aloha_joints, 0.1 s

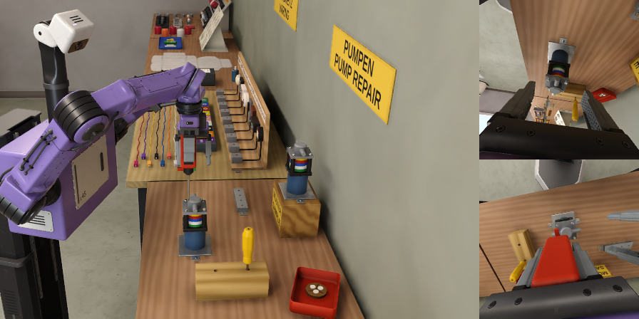R joints 144 4 70 83 -1 -107 81, 396 62 322, -1 -1 -100, -34 94 0, 46. L joints 137 89 66 137 -35 -87 4, 369 196 231, 19 -53 -83, 94 33 0, 80. Torso joints 728. Base. Camera 810 -1220 938, -19 89 -43, 97 22 4
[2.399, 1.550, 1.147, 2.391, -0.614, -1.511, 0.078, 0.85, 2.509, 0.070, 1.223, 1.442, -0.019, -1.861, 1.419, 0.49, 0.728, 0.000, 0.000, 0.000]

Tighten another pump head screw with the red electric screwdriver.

[2.394, 1.551, 1.142, 2.386, -0.619, -1.507, 0.068, 0.85, 2.454, -0.097, 1.217, 1.201, 0.025, -1.937, 1.416, 0.38, 0.729, 0.000, 0.000, 0.000]
